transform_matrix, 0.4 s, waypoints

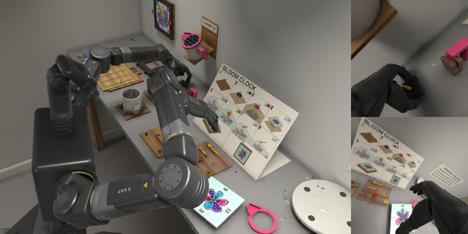R 434 -54 284, 0 0 -100, 100 0 0, 96, tips 15 -12 123, 21 106 124, 4 106 125, -13 107 122, -28 104 102. L 591 584 27, 0 0 -100, -99 -17 0, 52, tips 15 -14 125, 24 -80 125, 7 -80 125, -10 -40 61, -21 -39 55. Base. Camera 142 -812 979, 22 75 -63, 96 -29 0
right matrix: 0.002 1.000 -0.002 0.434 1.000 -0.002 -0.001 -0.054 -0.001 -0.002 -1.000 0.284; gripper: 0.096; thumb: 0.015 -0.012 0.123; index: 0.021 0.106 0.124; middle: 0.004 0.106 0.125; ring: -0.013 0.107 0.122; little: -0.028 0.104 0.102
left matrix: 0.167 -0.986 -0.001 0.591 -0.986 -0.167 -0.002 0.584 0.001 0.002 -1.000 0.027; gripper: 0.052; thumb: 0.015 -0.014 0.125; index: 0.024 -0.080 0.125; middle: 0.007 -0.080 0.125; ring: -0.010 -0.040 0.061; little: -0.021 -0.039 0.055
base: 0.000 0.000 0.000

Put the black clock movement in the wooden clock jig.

right matrix: 0.002 1.000 -0.002 0.433 1.000 -0.002 0.000 -0.054 0.000 -0.002 -1.000 0.284
left matrix: 0.156 -0.988 0.001 0.591 -0.988 -0.156 0.000 0.584 0.001 -0.001 -1.000 0.029; gripper: 0.037; thumb: 0.016 -0.024 0.124; index: 0.024 -0.074 0.125; middle: 0.007 -0.073 0.124; ring: -0.010 -0.041 0.057; little: -0.021 -0.040 0.052
